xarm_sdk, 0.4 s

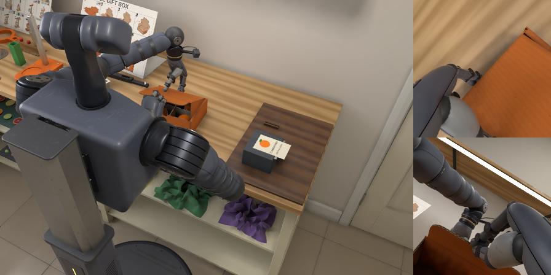R 412 83 979, 91 23 -34, 33 8 94, 0, tips 14 39 124, 23 46 124, 6 49 124, -10 41 61, -21 40 55. L 574 110 896, -62 9 -78, -77 11 63, 96, tips 15 8 123, 24 -108 123, 6 -107 125, -10 -40 66, -22 -39 60. Base. Camera -452 -531 1815, 65 31 -70, 45 -89 2
right.set_servo_cartesian([412.3, 82.7, 978.7, 110.0, 0.0, 104.2])
right.set_gripper_position(0)
right.move_thumb(14.2, 39.1, 124.0)
right.move_index(23.2, 46.0, 124.1)
right.move_middle(5.9, 48.9, 124.4)
right.move_ring(-9.7, 40.8, 60.8)
right.move_little(-21.3, 40.1, 55.2)
left.set_servo_cartesian([574.3, 110.4, 895.9, 141.0, 0.3, -98.1])
left.set_gripper_position(850)
left.move_thumb(15.4, 8.2, 123.1)
left.move_index(23.6, -108.3, 123.3)
left.move_middle(6.2, -106.8, 125.4)
left.move_ring(-9.7, -40.3, 65.7)
left.move_little(-21.5, -39.2, 59.6)
base.move(0.0, 0.0, 0.0)

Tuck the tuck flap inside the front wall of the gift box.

right.set_servo_cartesian([417.1, 82.8, 939.6, 101.7, 0.0, 104.0])
right.move_thumb(15.5, 47.2, 121.8)
right.move_index(22.8, 43.7, 122.8)
right.move_middle(5.4, 45.5, 123.6)
right.move_ring(-9.7, 40.8, 61.8)
right.move_little(-21.0, 40.1, 55.2)
left.set_servo_cartesian([574.2, 110.9, 894.9, 140.8, 0.1, -98.0])
left.move_thumb(14.8, 12.1, 123.3)
left.move_index(23.8, -104.0, 125.1)
left.move_middle(6.2, -106.2, 125.6)
left.move_ring(-9.8, -40.6, 65.0)
left.move_little(-21.0, -39.3, 58.8)
base.move(0.1, 0.0, 0.0)
